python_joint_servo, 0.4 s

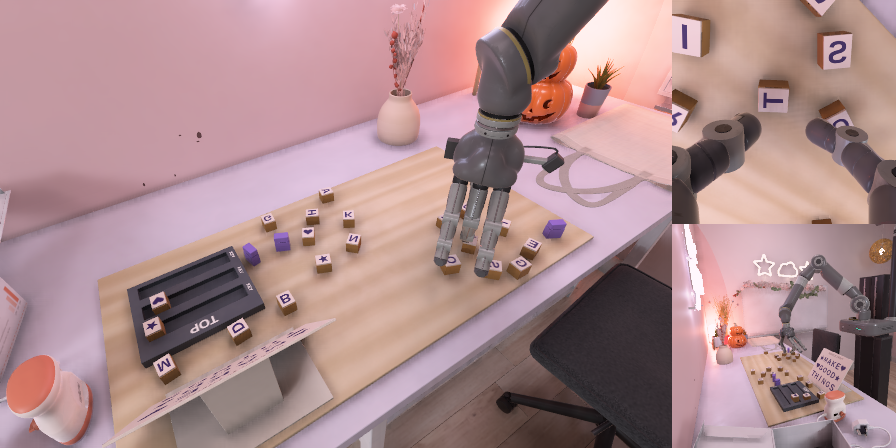R joints 44 39 15 112 -24 39 -149, 482 -254 80, -2 4 -100, -47 88 5, 33, tips 0 -30 176, 30 124 157, 0 27 178, -30 123 159. Torso joints 764. Base. Camera 244 214 510, 61 -44 -66, -62 -78 -5
arm.servo_j([0.769, 0.672, 0.259, 1.946, -0.424, 0.689, -2.594])
arm.gripper.move(0.033)
arm.move_thumb(0.000, -0.030, 0.176)
arm.move_index(0.030, 0.124, 0.157)
arm.move_middle(0.000, 0.027, 0.178)
arm.move_ring(-0.030, 0.123, 0.159)
torso.move(0.764)
base.move(0.000, 0.000, 0.000)

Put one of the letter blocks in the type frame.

arm.servo_j([0.787, 0.687, 0.251, 1.942, -0.427, 0.672, -2.601])
arm.move_thumb(0.000, -0.029, 0.176)
arm.move_index(0.030, 0.125, 0.158)
arm.move_ring(-0.030, 0.125, 0.157)
